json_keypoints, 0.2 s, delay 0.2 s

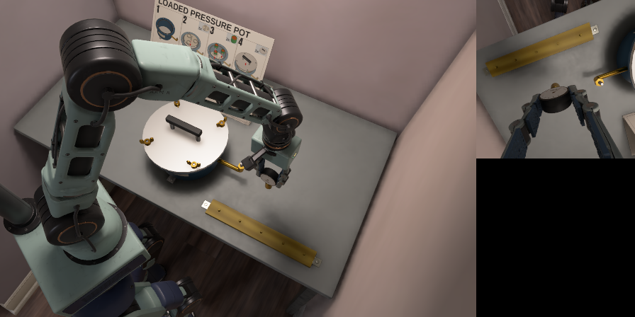R 454 -128 199, 0 0 -100, -32 95 0, 47. Camera 124 -408 1072, 30 37 -88, 78 -62 0
{"arm": {"points": [453.9, -128.1, 319.2, 465.0, -160.4, 199.3, 443.7, -96.4, 199.1]}}

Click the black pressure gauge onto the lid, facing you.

{"arm": {"points": [451.7, -35.6, 340.9, 462.7, -63.0, 221.0, 440.7, -8.9, 220.8]}}
